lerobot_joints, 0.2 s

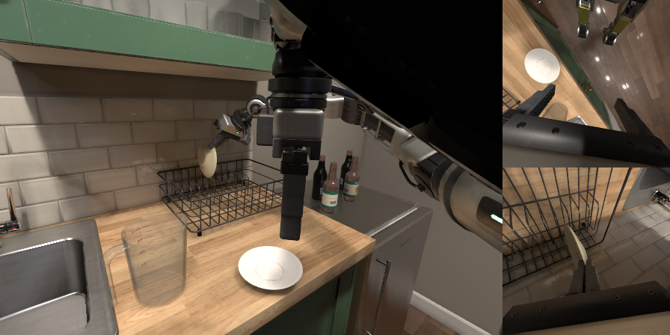R joints -39 119 32 73 -79 39 -136, 599 -532 234, 74 -15 -66, 47 81 34, 2. L joints 119 8 -84 91 -60 98 -93, 339 -40 261, 0 0 -100, 0 100 0, 110. Torso joints 427. Camera 349 248 390, 14 -95 -27, -99 -15 2
{"right_j1.pos": -38.8, "right_j2.pos": 118.6, "right_j3.pos": 32.0, "right_j4.pos": 73.0, "right_j5.pos": -78.7, "right_j6.pos": 39.5, "right_j7.pos": -135.8, "right_grip.pos": 2, "left_j1.pos": 119.5, "left_j2.pos": 7.6, "left_j3.pos": -84.2, "left_j4.pos": 91.2, "left_j5.pos": -60.3, "left_j6.pos": 98.2, "left_j7.pos": -92.7, "left_grip.pos": 100, "t1.pos": 426.9}

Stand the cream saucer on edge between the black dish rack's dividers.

{"right_j1.pos": -40.3, "right_j2.pos": 116.6, "right_j3.pos": 31.3, "right_j4.pos": 74.6, "right_j5.pos": -79.5, "right_j6.pos": 35.7, "right_j7.pos": -136.0, "right_grip.pos": 0, "left_j1.pos": 119.5, "left_j2.pos": 7.7, "left_j3.pos": -84.1, "left_j4.pos": 91.3, "left_j5.pos": -60.3, "left_j6.pos": 98.2, "left_j7.pos": -92.7, "left_grip.pos": 100, "t1.pos": 427.0}
